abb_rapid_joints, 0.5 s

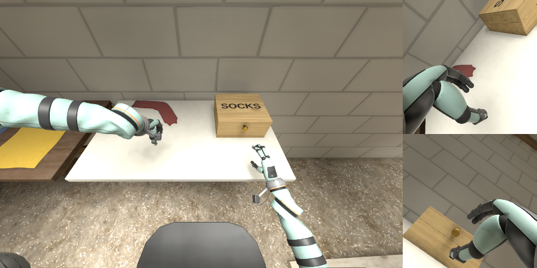R joints -20 15 -7 120 -25 7 41, 407 -220 944, 85 26 -45, 47 0 88, 60, tips 13 3 104, 18 76 106, 3 76 105. L joints 96 70 -100 129 68 -70 109, 448 174 1015, 1 0 -100, -100 9 -1, 45, tips 13 -11 104, 17 -68 105, 3 -69 105. Torso joints 300. Base. Head 0 45. Camera 106 0 1426, 66 0 -75, 0 -100 0
T_ROB_R: MoveAbsJ [-19.7,15.1,-7.3,120.2,-25.2,7.2,41.4], vmax, fine, tool0;
T_ROB_R: g_MoveTo 60.0;
T_ROB_R: Set_thumb [12.8,3.0,104.2];
T_ROB_R: Set_index [17.9,75.7,105.5];
T_ROB_R: Set_middle [3.4,75.6,105.0];
T_ROB_L: MoveAbsJ [96.2,70.2,-99.7,128.6,68.4,-70.1,109.2], vmax, fine, tool0;
T_ROB_L: g_MoveTo 45.2;
T_ROB_L: Set_thumb [12.8,-10.5,104.3];
T_ROB_L: Set_index [17.5,-68.0,105.0];
T_ROB_L: Set_middle [3.4,-68.7,105.4];
Set_torso [299.6];
Set_base [0.0,0.0,0.0];
Set_head [0.0,45.0];

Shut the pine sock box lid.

T_ROB_R: MoveAbsJ [-19.7,15.1,-7.3,120.2,-25.2,7.1,41.5], vmax, fine, tool0;
T_ROB_R: g_MoveTo 59.9;
T_ROB_R: Set_thumb [13.0,3.6,104.7];
T_ROB_R: Set_index [17.5,75.1,105.1];
T_ROB_R: Set_middle [3.4,75.4,104.9];
T_ROB_L: MoveAbsJ [96.2,70.2,-99.7,128.6,68.5,-70.0,109.2], vmax, fine, tool0;
T_ROB_L: g_MoveTo 45.0;
T_ROB_L: Set_thumb [12.8,-10.6,104.3];
T_ROB_L: Set_index [17.4,-67.8,105.0];
T_ROB_L: Set_middle [3.0,-68.8,105.9];
